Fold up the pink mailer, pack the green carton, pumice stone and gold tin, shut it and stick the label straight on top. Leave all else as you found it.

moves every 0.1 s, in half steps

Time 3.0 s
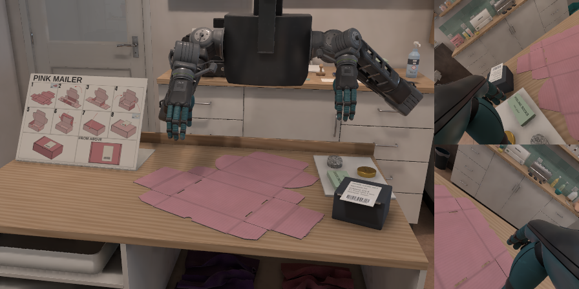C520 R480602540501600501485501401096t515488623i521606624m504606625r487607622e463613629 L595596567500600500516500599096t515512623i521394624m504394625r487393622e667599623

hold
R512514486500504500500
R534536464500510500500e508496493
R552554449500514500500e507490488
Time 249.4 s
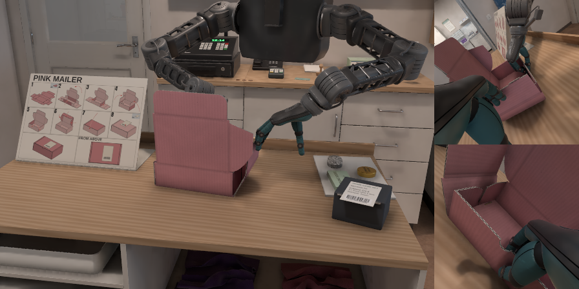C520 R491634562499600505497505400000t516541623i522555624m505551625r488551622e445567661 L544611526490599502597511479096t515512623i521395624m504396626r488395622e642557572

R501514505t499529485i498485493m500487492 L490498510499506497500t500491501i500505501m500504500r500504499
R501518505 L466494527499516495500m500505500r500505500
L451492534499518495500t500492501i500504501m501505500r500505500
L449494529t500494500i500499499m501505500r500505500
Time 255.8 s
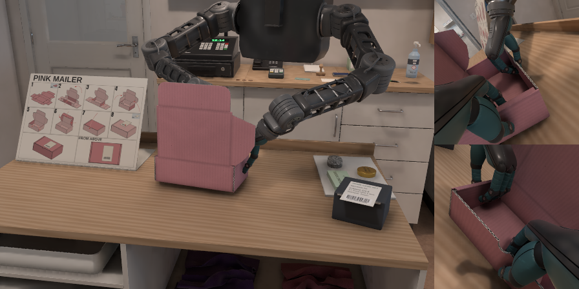C520 R492634562499600505497505400000t516541623i521554623m506551625r488551622e445567661 L520631536493600502595507469004t515458623i521439623m502441630r488438621e620567570

hold
hold
L499502502
L499512502
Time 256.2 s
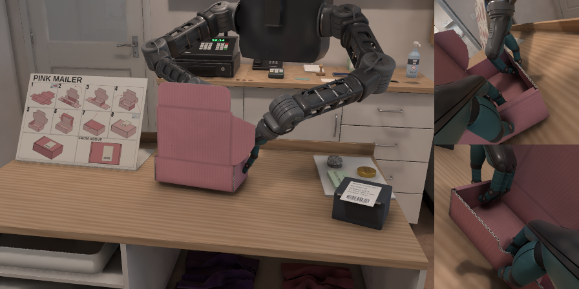C520 R492634562499600505497505400000t516541623i521554623m506551625r488551622e445567661 L520631536493600502595507469004t515458623i521439623m502441630r488438621e620567570

L499520502
L499526502t505467481i499502499m504528484r500503499
L500528504
L501530507
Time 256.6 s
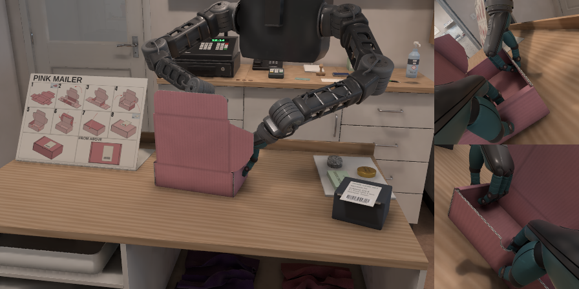C520 R492634561499600505497505400000t515541623i520555624m506551625r488551622e445567661 L519633535492600502595508469003t515458623i520438622m502441630r488438621e619568571

L501534507
R500518512 L501538507t505468482i500503499m503524488r500503499
L502540508
hold
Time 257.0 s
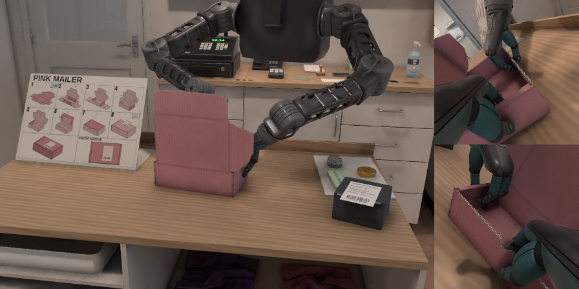C520 R492634561499600505497505400000t515541623i520555624m506551625r488551622e445567661 L519634535492600502595509469003t516458623i520439622m504441630r487438621e619569571

L501538510
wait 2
R500520512 L501532510t502480491i500502500m500515494r500502500
R500522512 L503526511t500496499i500501500m500503499r500501500
L503520511t500502500i500498500m501498500r500498500
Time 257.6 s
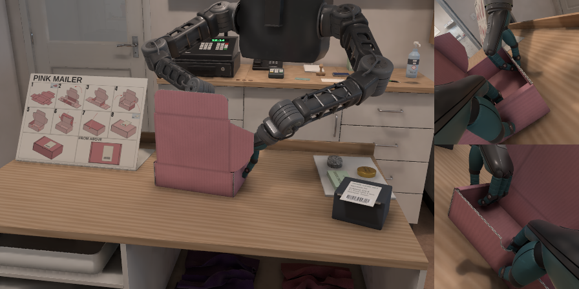C520 R492635561500600505497505400000t515541623i520555624m506551625r488551622e445567661 L519635535492600502595508469006t516460624i520439623m504440630r487438621e619569571

Rt505533482m499489495 L501512510t500503500i500496500m501496500r500496500
L502498508t500509500i500490501m501491498r500491500
L501482505t500518500i500485502m500485497r500489500
L503452502t500517500i501489502r500494500
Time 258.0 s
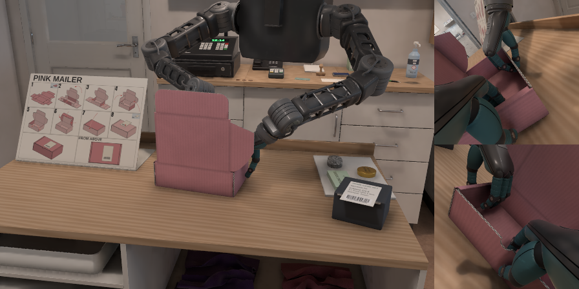C520 R492635562500600505497505400000t516542623i520556624m503551625r488551622e445567661 L519634536493600502595507470025t516470624i520428624m505431628r487430621e619569571

L503422502t499509500i501496501m499496497r500498501
L513408501501498498500t499502501i501503501m500502498e529456486
L521410503i500505501m500503499e531452486
L527428501502498497500e530464492
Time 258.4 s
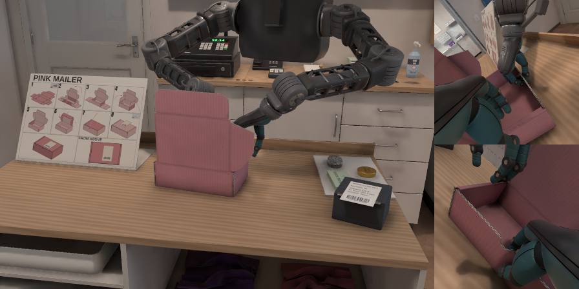C520 R492635562500600505497505400000t516542623i520556624m503551625r488551622e445567661 L522615536494600502595507470037t515479625i521427626m504427625r487428622e624561569

L526452503i500502500e524478495
L517476503
hold
hold
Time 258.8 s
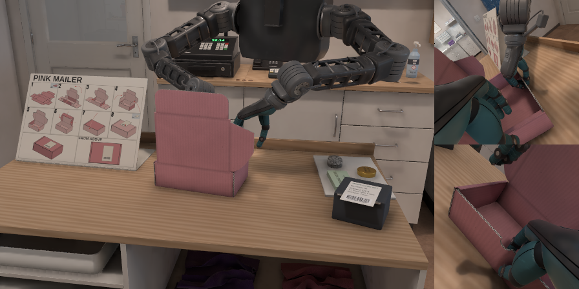C520 R492635562500600505497505400000t516542623i520556624m503551625r488551622e445567661 L524610536495600502595506471036t515479625i521428625m504428626r487428622e628558568

hold
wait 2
L504504505
hold
hold
